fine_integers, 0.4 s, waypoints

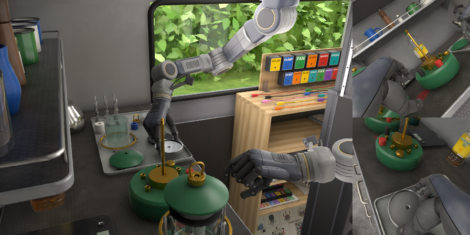R 458 -233 42, -16 26 -95, 86 52 0, 57, tips 15 -3 124, 15 94 125, 6 44 65, -10 41 58, -21 40 53. L 459 88 88, 52 -37 -77, -63 44 -64, 29, tips 15 -16 124, 15 -77 125, 6 -44 74, -10 -40 66, -21 -39 59. Base. Camera 858 524 503, -45 -80 -40, -87 50 0
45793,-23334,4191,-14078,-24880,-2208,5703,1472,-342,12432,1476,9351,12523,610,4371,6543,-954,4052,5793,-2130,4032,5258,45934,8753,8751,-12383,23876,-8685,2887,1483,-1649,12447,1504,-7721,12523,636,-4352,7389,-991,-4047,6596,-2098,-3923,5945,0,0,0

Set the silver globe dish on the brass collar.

47863,-19272,14496,-14279,-24787,-2220,4240,1499,1397,12583,1554,7658,12585,610,4420,6302,-1005,4133,5673,-2124,4107,5096,45873,8768,8780,-12377,23869,-8691,2878,1458,-1670,12445,1502,-7729,12521,635,-4353,7375,-996,-4045,6584,-2065,-3928,5951,11,2,0
